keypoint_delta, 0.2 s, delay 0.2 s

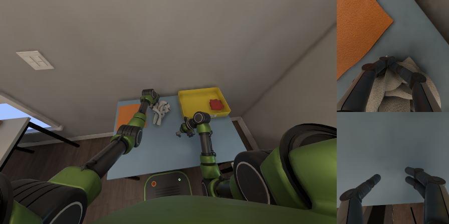R 118 765 310, 0 100 0, 99 0 14, 53, tips 0 -35 145, 12 34 147, -12 35 147. L -136 811 608, -19 98 5, 64 8 76, 0, tips 0 1 144, 12 -2 148, -12 -18 145. Base. Head -8 56. Camera 1629, 0 83 56, 100 0 0

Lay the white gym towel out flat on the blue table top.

R500500499505500502496500501t500500500i500500500m500500500 L501447488499499500500499500t500491495i500512494m500504499 B500500500
